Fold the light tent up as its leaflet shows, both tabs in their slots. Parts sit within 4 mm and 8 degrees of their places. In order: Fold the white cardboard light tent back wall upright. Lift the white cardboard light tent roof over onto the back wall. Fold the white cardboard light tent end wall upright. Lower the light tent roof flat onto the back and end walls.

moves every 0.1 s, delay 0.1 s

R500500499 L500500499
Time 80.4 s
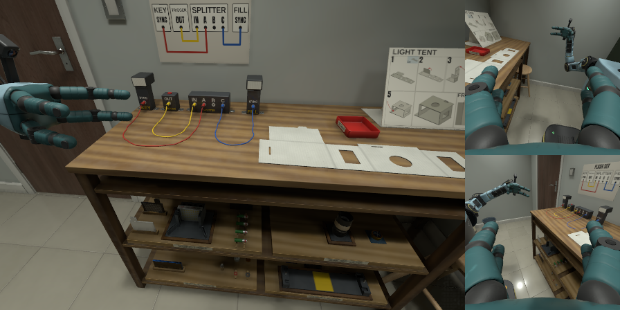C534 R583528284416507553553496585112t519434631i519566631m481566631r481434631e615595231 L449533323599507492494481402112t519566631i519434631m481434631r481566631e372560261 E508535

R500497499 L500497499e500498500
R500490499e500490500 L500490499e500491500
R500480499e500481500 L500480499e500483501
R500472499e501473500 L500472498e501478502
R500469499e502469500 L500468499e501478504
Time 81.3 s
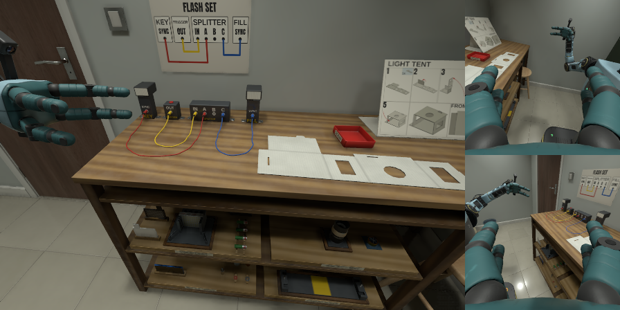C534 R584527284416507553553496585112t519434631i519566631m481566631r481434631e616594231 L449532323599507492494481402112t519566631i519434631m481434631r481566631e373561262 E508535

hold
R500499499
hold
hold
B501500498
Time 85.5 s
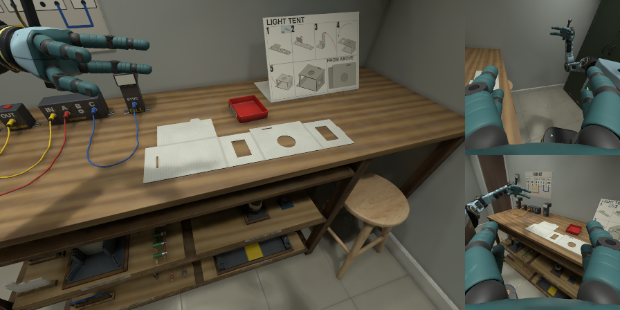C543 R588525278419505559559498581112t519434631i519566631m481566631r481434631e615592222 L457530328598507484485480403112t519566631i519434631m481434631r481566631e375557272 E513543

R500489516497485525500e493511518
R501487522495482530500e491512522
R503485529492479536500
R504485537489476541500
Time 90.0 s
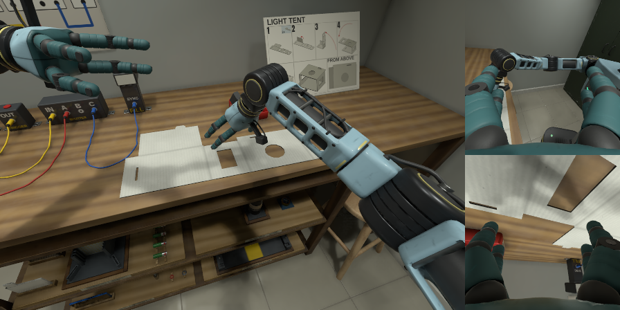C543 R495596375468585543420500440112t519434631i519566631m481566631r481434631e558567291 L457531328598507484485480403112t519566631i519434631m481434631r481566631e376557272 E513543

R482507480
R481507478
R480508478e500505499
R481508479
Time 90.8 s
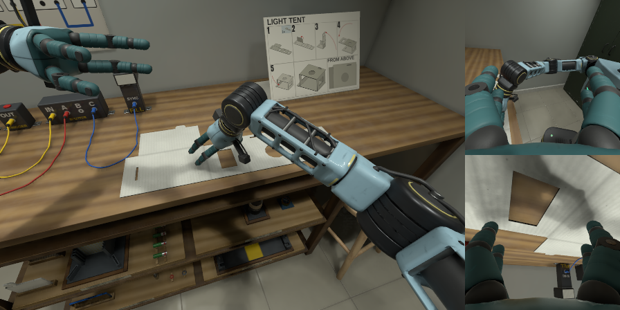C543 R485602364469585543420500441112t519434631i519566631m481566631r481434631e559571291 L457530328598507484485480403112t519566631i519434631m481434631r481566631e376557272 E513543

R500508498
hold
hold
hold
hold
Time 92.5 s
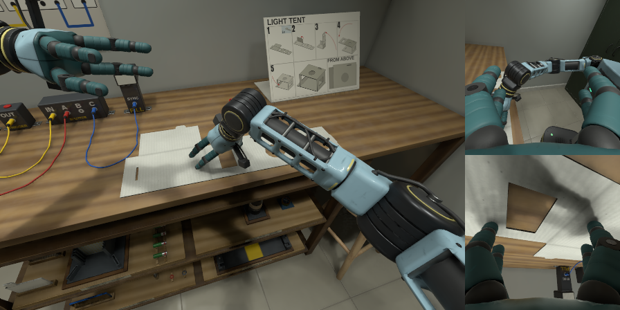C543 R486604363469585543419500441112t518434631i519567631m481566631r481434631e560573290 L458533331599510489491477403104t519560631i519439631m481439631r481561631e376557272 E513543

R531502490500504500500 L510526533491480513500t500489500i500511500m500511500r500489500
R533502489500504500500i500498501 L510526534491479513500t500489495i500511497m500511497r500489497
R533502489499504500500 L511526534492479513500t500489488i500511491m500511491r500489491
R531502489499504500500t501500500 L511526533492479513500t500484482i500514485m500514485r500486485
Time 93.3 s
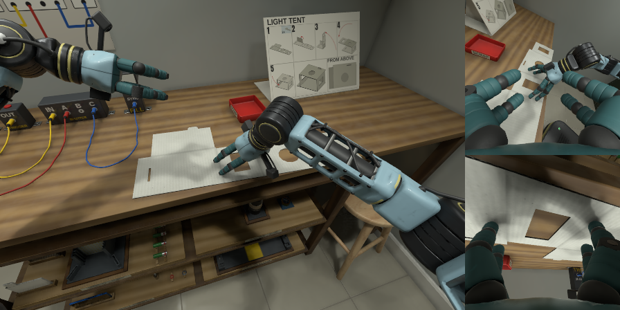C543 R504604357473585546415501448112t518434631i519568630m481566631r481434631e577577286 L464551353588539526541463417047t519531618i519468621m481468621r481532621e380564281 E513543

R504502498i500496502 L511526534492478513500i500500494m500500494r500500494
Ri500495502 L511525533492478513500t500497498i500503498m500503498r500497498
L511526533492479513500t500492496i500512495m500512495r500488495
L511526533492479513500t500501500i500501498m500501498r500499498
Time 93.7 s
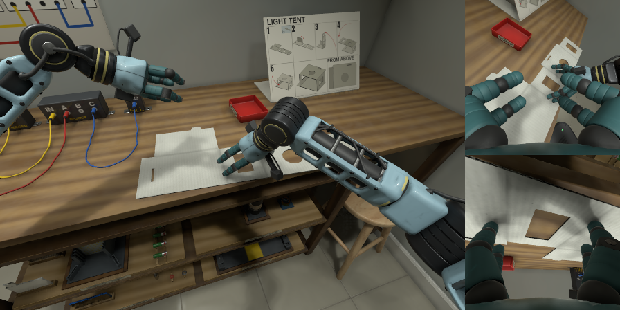C543 R505604356473585545415500448112t518434631i519567631m481566631r481434631e578577285 L467561365573555540564463433041t519528612i519471614m481471614r481529614e386567289 E513543

L512526534492479513500i500498499m500498499r500502499
Rt502500500i500495502 L512526534492479513500
L512526534492479513500
Ri500494502 L512527534492479513500
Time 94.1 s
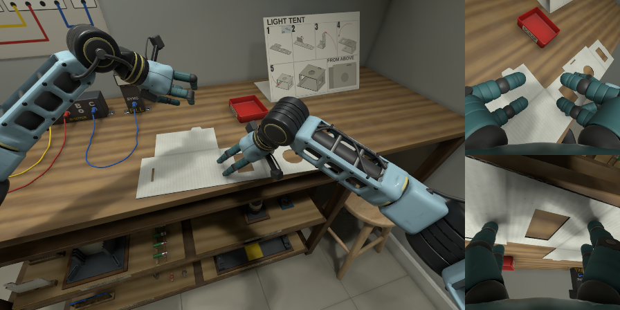C543 R505604356473585545415500448112t518434631i519567631m481566631r481434631e578577285 L470570377555568549582468453039t519528612i519473612m481473612r481527612e395568300 E513543

L512527533492479513500
L512528532492479513500
Rt501501500 L511531530492479514500
L510534527492479514500
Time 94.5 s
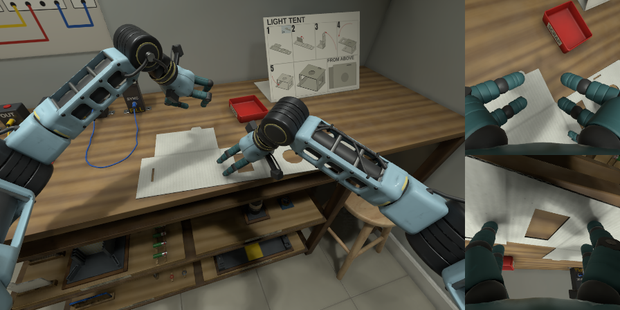C543 R505604356473585545415500448112t519434631i519567631m481566631r481434631e578577285 L472579388533580551594476477040t519528612i519472613m481472613r481528613e408567309 E513543

Ri500494502 L509540523492479514500
L508543519492479513500
L506543514493481512500
L505538510494484510500
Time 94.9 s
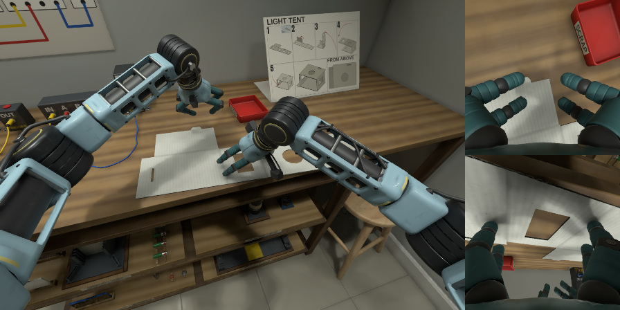C543 R505604356473585545415500448112t519434631i519566631m481566631r481434631e578577285 L475592397508588547599490501040t519528612i519472613m481472613r481528613e423566315 E513543

L503526505496489507500
Rt500501500 L502514502
Ri500494502
hold
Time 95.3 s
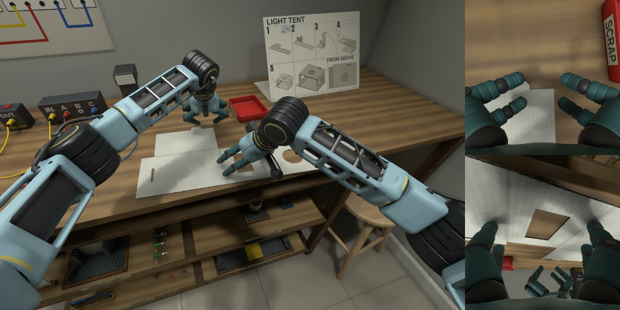C543 R505604356473585545415500448112t519434631i519566631m481566631r481434631e578577285 L475602400494591541599499516040t519528612i519472613m481472613r481528613e433566317 E513543

hold
hold
Rt501502501
hold
L501499498
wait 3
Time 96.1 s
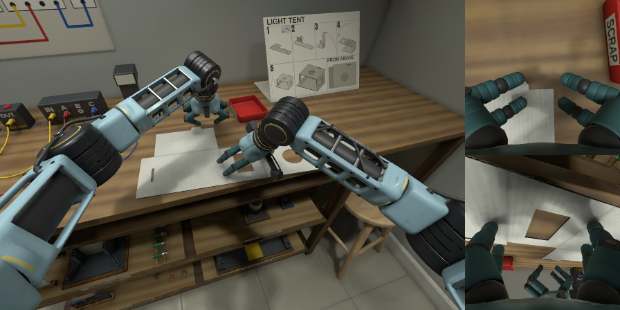C543 R505604356473585545415500448112t519434631i519566631m481566631r481434631e578577285 L476603400494591542599499517040t519528612i519472613m481472613r481528613e433566317 E513543

R500494500
R498486500t501502501
R492484503500499500500i500495502
R484488505501498500500t499499500i500502500
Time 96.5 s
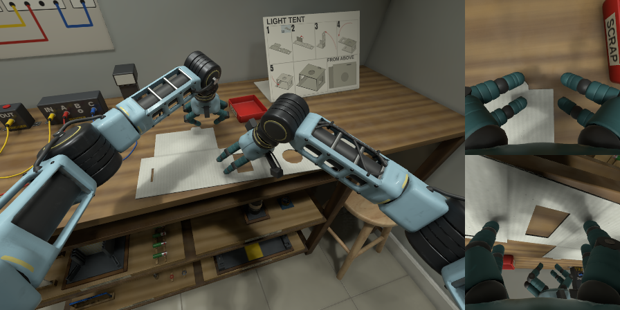C543 R505602356473585545415500448110t519435631i519562632m481566631r481434631e577577285 L475603399493591541599500517040t519528612i519472613m481472613r481528613e433566317 E513543

R479495507501497500500i500504499
R478501507500497500500i500504498
R483506506i500503499
R490509503i500502499
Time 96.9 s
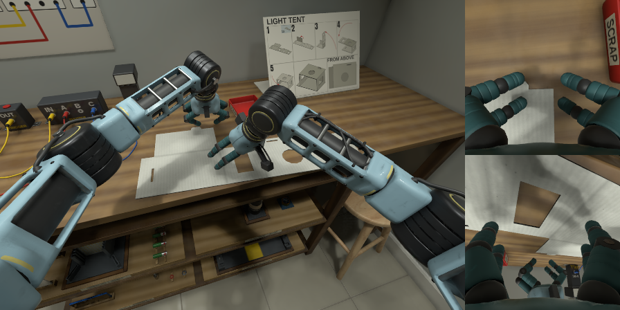C543 R498600359471585544416500445112t518434631i519565632m481566631r481434631e572574288 L476603399493591541599500517040t519528612i519472613m481472613r481528613e433566317 E513543

R496511501
R499511499
hold
hold
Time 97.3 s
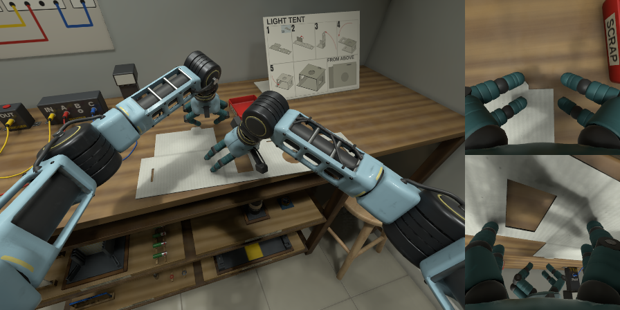C543 R496604360471585544416500445112t518434631i519566631m481566631r481434631e569575288 L476603399493591541599499517040t519528612i519472613m481472613r481528613e433566317 E513543

hold
Rt501500500
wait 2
R505502497
R511502495
R517502492500501500500
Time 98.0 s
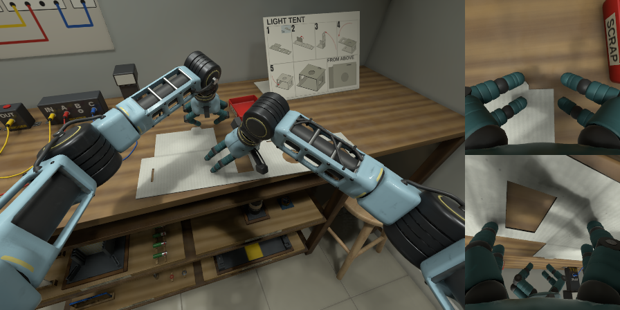C543 R497604359471585544416500445112t518434631i519567631m481566631r481434631e570576288 L476603399494591541599499517040t519528612i519472613m481472613r481528613e433566317 E513543

R521502491500502500500i500498501
R521502491500503500500
R519502492
R513502494t501501500i500496502
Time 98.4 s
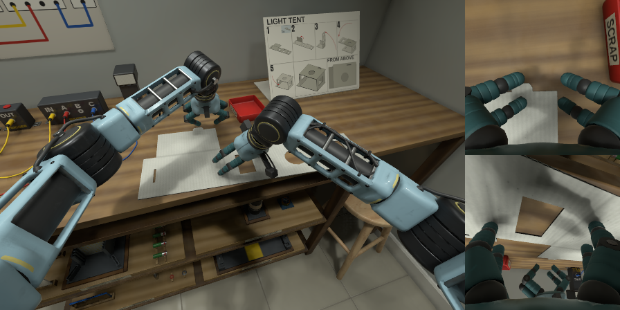C543 R503604357472585545415500447112t518434631i519568630m481566631r481434631e575577286 L476603399494591541599499517040t519528612i519472613m481472613r481528613e433566317 E513543

hold
R504502498
Ri500495502
Rt502500500
Ri500494502
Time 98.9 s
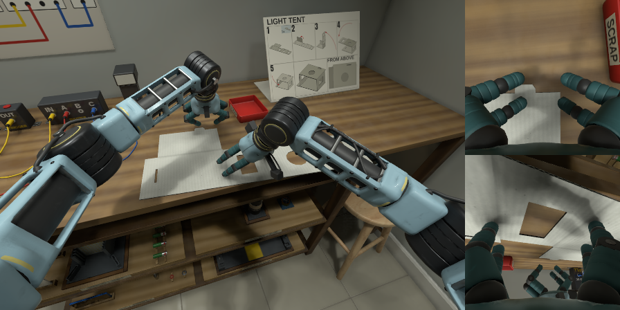C543 R505604356472585545415500447112t519434631i519568631m481566631r481434631e578578285 L476603399494591541599499517040t519528612i519472613m481472613r481528613e433566317 E513543

R502499499
R502493499
R499489504500500501500i500494502
R495488511499498502500t499500500i500497501
R489490522499498503500i500502499
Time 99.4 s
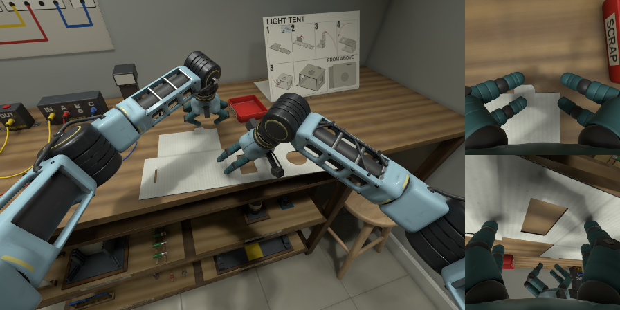C543 R505602357472585545415500447112t520434631i519563632m481566631r481434631e578577285 L475603399493591541599500517040t519528612i519472613m481472613r481528613e433566317 E513543

R484494533498498503500
R481498538498499503500i500503499
R482500537499500503500
R486504528
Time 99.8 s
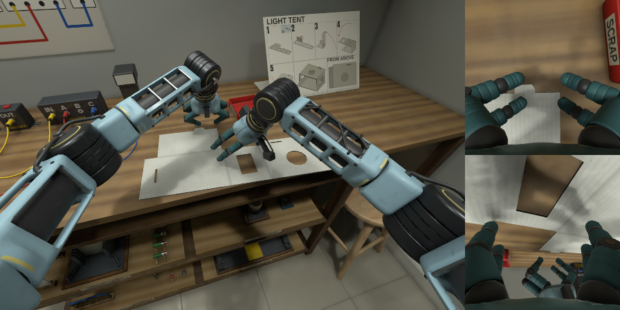C543 R500601367468585541416495445112t519434631i519565631m481566631r481434631e569573289 L475603399493591541599500517040t519528612i519472613m481472613r481528613e433566317 E513543

R492507516
R497509505
R500507497
R502504492 L499499498
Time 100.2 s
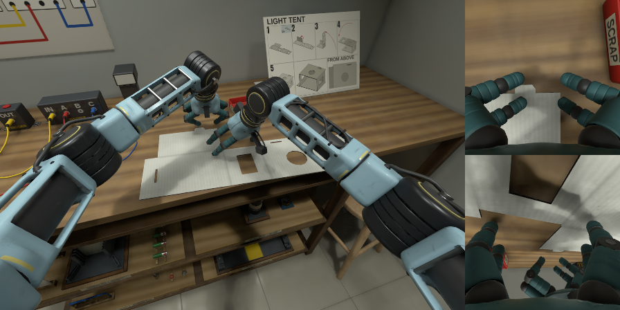C543 R497603373467585541416494446112t519434631i519566631m481566631r481434631e560571290 L476603399494591541599499517040t519528612i519472613m481472613r481528613e433566317 E513543

R503501488 L495500497
R503499486 L491500496
R503499485 L489499495
R503499485 L489499495
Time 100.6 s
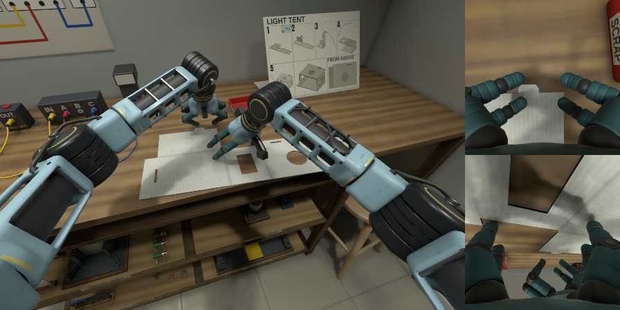C543 R497603370467585542416495446112t519434631i519566631m481566631r481434631e564573290 L474603399493591542599500517040t519528612i519472613m481472613r481528613e431566316 E513543

R503500486 L489499495
R502499489 L491499496
hold
hold
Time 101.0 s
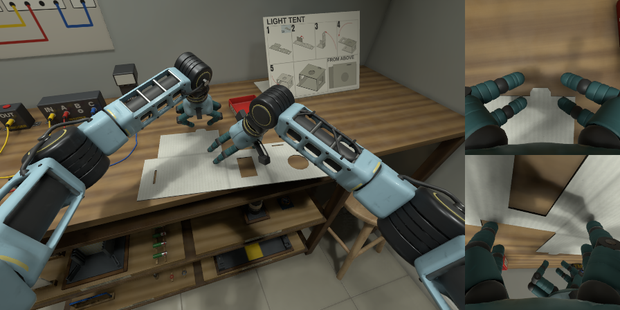C543 R498603366467585542416495446112t519434631i519566631m481566631r481434631e567575289 L470603398493591542599499517040t519528612i519472613m481472613r481528613e427567316 E513543

hold
hold
R501495500
R501491500
R501488498
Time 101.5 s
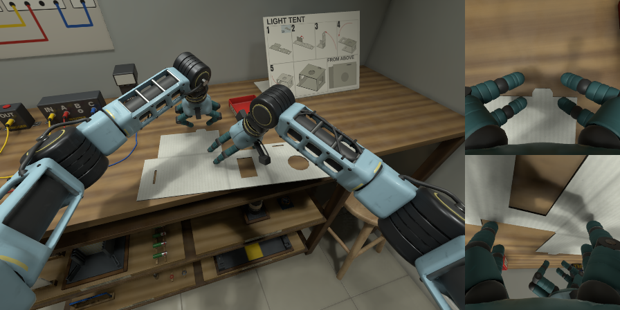C543 R498603366467585542416494446112t519434631i519566631m481566631r481434631e567575289 L470603398493591541599499517040t519528612i519472613m481472613r481528613e426567316 E513543

R501489494
R501493487501501499500e508497499
R501498480502502498500 L501500498
R502502476502503497500 L501505500
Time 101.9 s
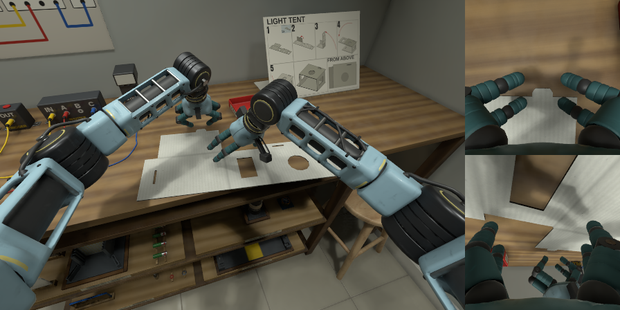C543 R498600364468585543416495446112t519434631i519566631m481566631r481434631e568574289 L470603398494591541599499517040t519528612i519472613m481472613r481528613e427567316 E513543

R502505475502503497500 L501510502500501501500
R502507481501502497500 L501512502
R501508487 L501512501500501500500
R501509493 L501510500
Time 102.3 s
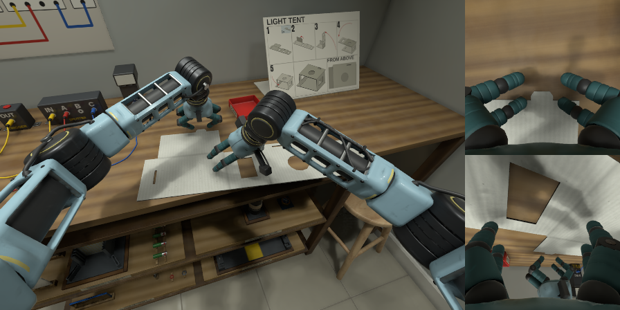C543 R499602357472584546414499449112t519434631i519566631m481566631r481434631e573575287 L470606398493591541599500516040t519528612i519472613m481472613r481528613e427568316 E513543

R501509496 L501508499
R501507498 L500505499
hold
hold
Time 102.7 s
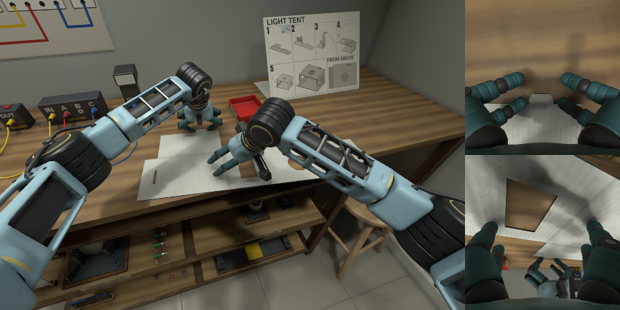C543 R499604356473585545414500449112t518434631i519566631m481566631r481434631e574577287 L470609399494591541599500516040t519528612i519472613m481472612r481528613e427569316 E513543

hold
Lt500497497i500503497m500503497r500497497
L500502499t500491497i500509497m500509497r500491497
Lt500490497i500509497m500509497r500491497
Rt501500501 L500501499t500491499i500509499m500509499r500491499
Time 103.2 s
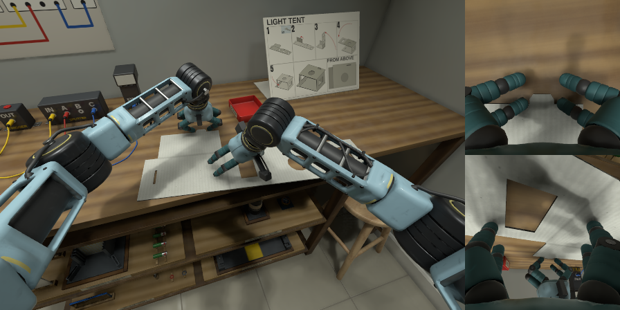C543 R499604356473585545414500449112t518434631i519566631m481566631r481434631e574577287 L470609399494591541599500516033t519524610i519475611m481475610r481525611e427569316 E513543

L501501499i500506499r500494499
Lt500500499i500501499m500501499r500499499
Rt501501500 Lt500499498i500503497m500505497r500495497
Ri500501500 Lt500497497i500506495m500508494r500492494
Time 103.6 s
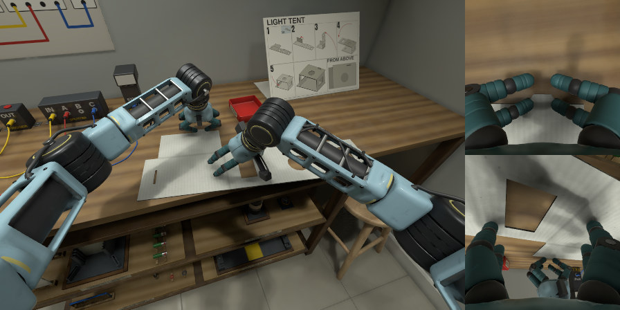C543 R499604356473585545414500449112t518433632i519566631m481566631r481434631e574577287 L470609399494591541599500516017t519516609i519483609m481481610r481519610e427569316 E513543

Lt500494497i500509494m500512493r500489493
Lt500495497i500508495m500513492r500488492
Li500504497m500512492
Lt500500499i500500501m500511494r500490494
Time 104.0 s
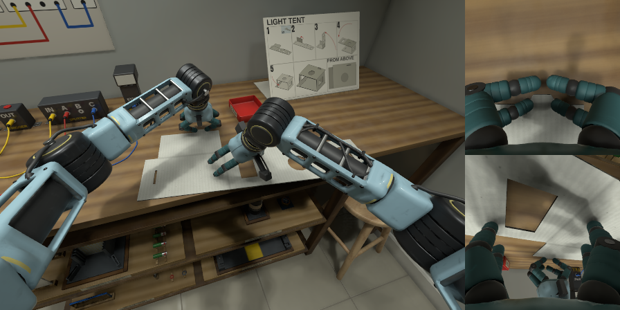C543 R499604356473585545414500449112t518434631i519566631m481566631r481434631e574577287 L470609399494591541599500516004t519512606i519491603m481481609r481519609e427569316 E513543

Ri500500499 Lt500504503i500493506m500504500r500496500
Lm500505500r500495500
L501499499502500500500m500506500
L500496498504500501500m500507499r500494499
L500492498507500501500t500500501i500499501m500508498
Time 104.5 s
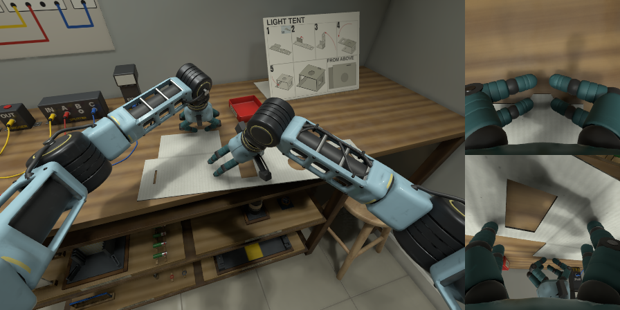C543 R499604356473585545414500449112t518434631i519566630m481566631r481434631e574577287 L470609399494591542599500515013t519515608i519486608m481481611r481518611e427569316 E513543

L501487497510500502500m500508497r500493497
Ri500499501 L501482496513500502500m500509496r500492496
L501478494516500503500m500509495r500491495
Rt501501500 L501475492519500503500m500510494r500491494
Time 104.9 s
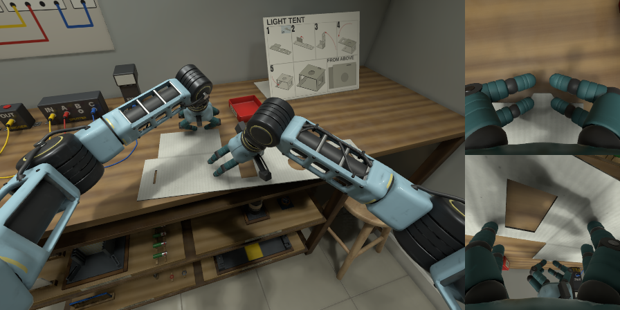C543 R499604356473585545414500449112t518434631i519567630m481566631r481434631e574577287 L470606398492586550599500515014t519515609i519485609m481481612r481519612e423570315 E513543

L502474490520500503500r500490494
L502474488520500503500m500511493r500489493
L503476487520500503500m500511492r500489492
L503477485520500503500m500512492r500488492
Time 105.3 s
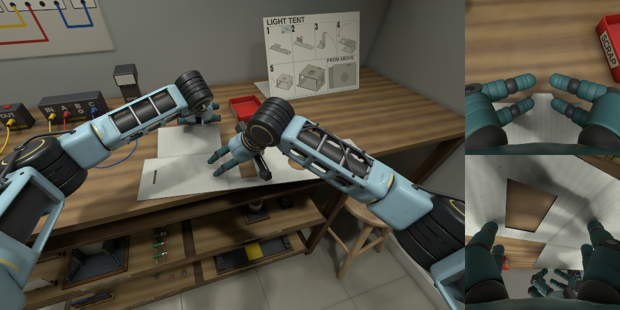C543 R499604356473585545414500449112t518434631i519567631m481566631r481434631e574577287 L470597396489572568599500516014t519515609i519485609m481482612r481519612e416570312 E513543

L504478484520500503500m500512491r500488491
Ri500498501 L504479482520500503500m500513490r500487490
L504480481520500503500
L504483483516500502500m500514489r500486489e492496497
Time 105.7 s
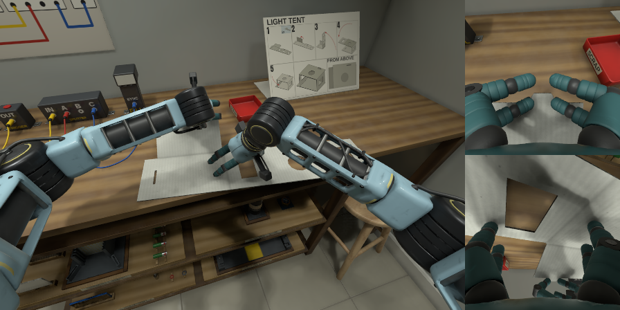C543 R499604356473585545414500448112t519434631i519567631m481566631r481434631e574577287 L471590392487554583599500516014t519515609i519485609m481482612r481519612e411570310 E513543

Rt501502501 L503489488510500502500r500486488
Lm500515488r500485488
Ri500497501 Lm500515487r500485487
Lm500516487r500484487
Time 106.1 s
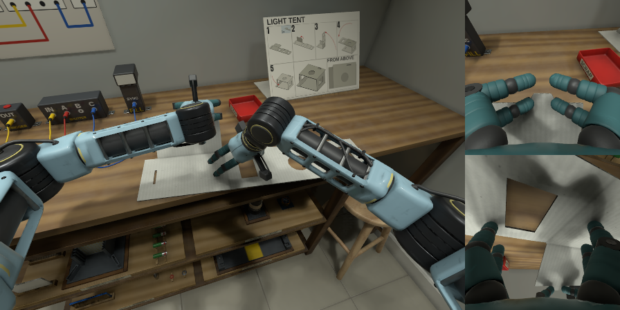C543 R499604356473585545414500448112t519434631i519567631m481566631r481434631e574576287 L472585388486541590599500515014t519515609i519485609m481481611r481519611e409569309 E513543

Lr500484486
Lt500506500i500494500m500511488r500489487
Lt500513503i500487504m500505493r500495493
Lm500503494r500497494
Lm500502497r500498497
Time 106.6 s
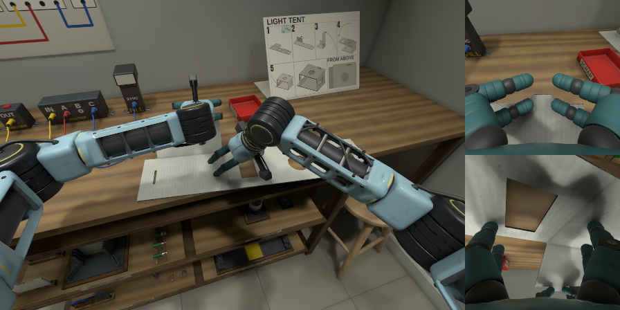C543 R499604356473585545414500449112t519434631i519567631m481566631r481434631e574576287 L472585388486541590599500516020t519518610i519482609m481481609r481519609e409569309 E513543

Ri500496502 Lt500503501i500496501m500500499r500500499
Rt501502501 Lm500499500r500502500
L500499499m500494504r500507504
Lm500492505r500509505
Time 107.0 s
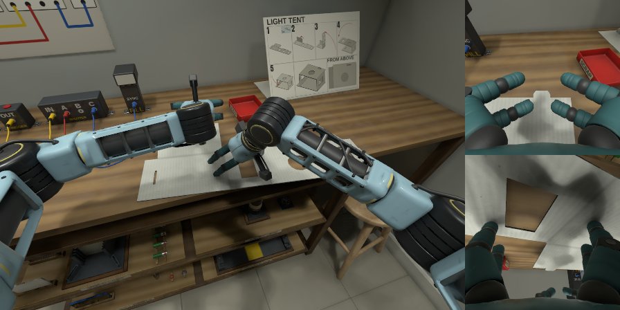C543 R499604356473585545414500449112t519434631i519567631m481566631r481434631e574576287 L472585388486541590599500515040t519528613i519472613m481481607r481519607e409569309 E513543

R500502500 Lm500492505r500507505
Lr500505503
L500500499500500499500
Ri500496501 L498500499498501498500
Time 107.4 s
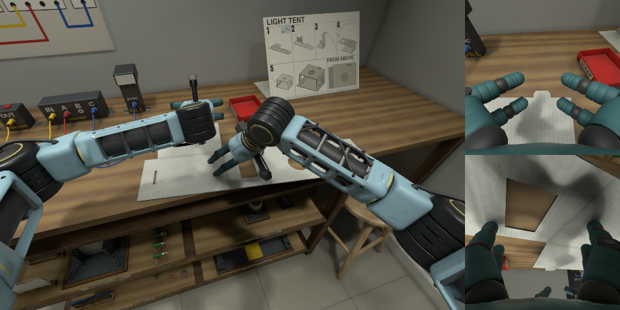C543 R499604356473585545414500449112t519434631i519566631m481566631r481434631e573577287 L471585388486541590599500515040t519528613i519472613m481473612r481527612e409569309 E513543

L495501499497502497500
L491501499494504495500
L488502499492505493500
L484503498490507490500
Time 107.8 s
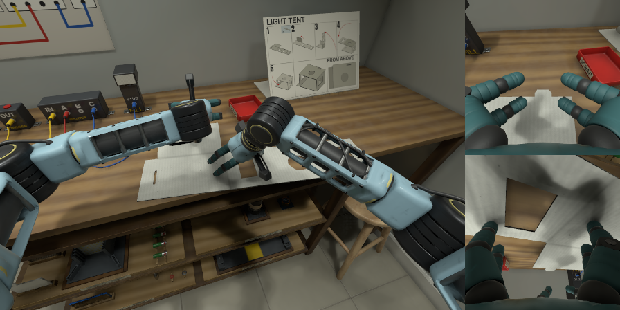C543 R499604356473585545414500449112t519434631i519566631m481566631r481434631e573576287 L470585388489544589599498514040t519528613i519472613m481472613r481528613e407569308 E513543

L480504498487508488500
Rt500503501 L477504497486509486500
L476504497484510486500
R501505500501500500500 L476504497484510485500
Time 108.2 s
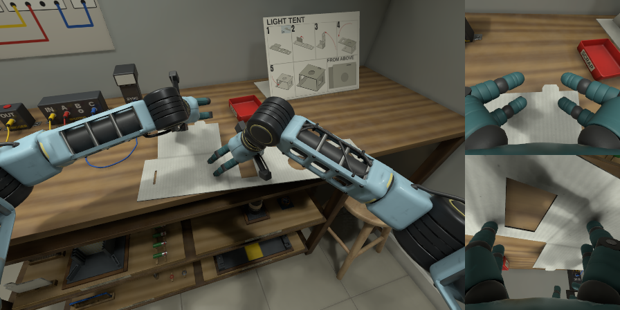C543 R499604356473585545414500449112t519434631i519566631m481566631r481434631e574576287 L464587387502556583599486506040t519528613i519472613m481472613r481528613e398567303 E513543

R501507500501500499500 L476504498484510485500
L475504498484510485500
R500507500 L475504498484510485500
L475505498484510485500
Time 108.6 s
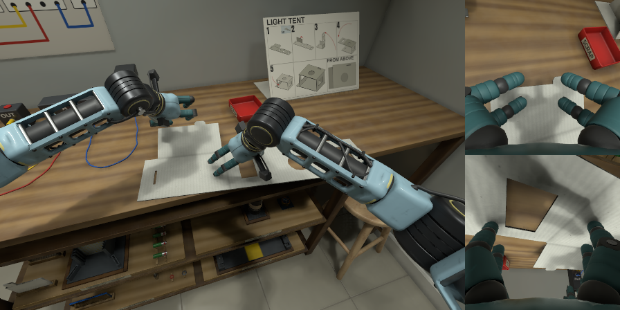C543 R499604356473585546414500449112t519434631i519567631m481566631r481434631e574577287 L457589386522568570596470499040t519528613i519472613m481472613r481528613e390565296 E513543

L475504499484510485500
L475505499484510485500
L476505499485510485500
R500507500501500499500 L479511501486509486500
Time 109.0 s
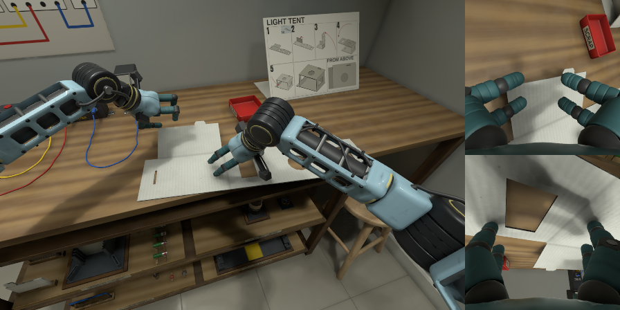C543 R499604356473585546414500449112t518434631i519566631m481566631r481434631e574577288 L449591386541574553589454495040t519528613i519472613m481472613r481528613e387564292 E513543

Ri500495502 L483517504489508488500
L490523506492506493500
L496524507
Rt501502501 L500518505
